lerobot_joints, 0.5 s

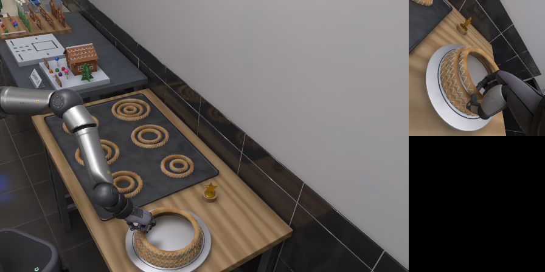R joints 147 70 -95 72 -81 46 81, 27 -717 61, 0 1 -100, 45 -89 0, 4, tips 15 28 91, 15 52 91, 5 38 53, -8 36 47. Torso joints 773. Base. Camera -652 -1095 1022, 77 23 -60, 35 -93 9
{"j1.pos": 147.4, "j2.pos": 70.2, "j3.pos": -94.7, "j4.pos": 71.6, "j5.pos": -81.1, "j6.pos": 46.4, "j7.pos": 81.5, "grip.pos": 4, "thumb_x.pos": 15.2, "thumb_y.pos": 28.5, "thumb_z.pos": 90.8, "index_x.pos": 14.9, "index_y.pos": 51.5, "index_z.pos": 91.4, "middle_x.pos": 5.3, "middle_y.pos": 37.6, "middle_z.pos": 52.8, "ring_x.pos": -8.5, "ring_y.pos": 35.7, "ring_z.pos": 47.3, "t1.pos": 773.3, "forward.pos": 0.0, "left.pos": 0.0, "turn_left.pos": 0.0}

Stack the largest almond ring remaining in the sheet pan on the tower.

{"j1.pos": 147.6, "j2.pos": 67.9, "j3.pos": -91.9, "j4.pos": 75.9, "j5.pos": -79.1, "j6.pos": 41.8, "j7.pos": 80.2, "grip.pos": 0, "thumb_x.pos": 15.2, "thumb_y.pos": 34.4, "thumb_z.pos": 88.9, "index_x.pos": 16.9, "index_y.pos": 43.5, "index_z.pos": 86.3, "middle_x.pos": 5.3, "middle_y.pos": 37.1, "middle_z.pos": 53.1, "ring_x.pos": -8.4, "ring_y.pos": 35.4, "ring_z.pos": 47.5, "t1.pos": 773.3, "forward.pos": -0.1, "left.pos": -0.1, "turn_left.pos": 0.0}
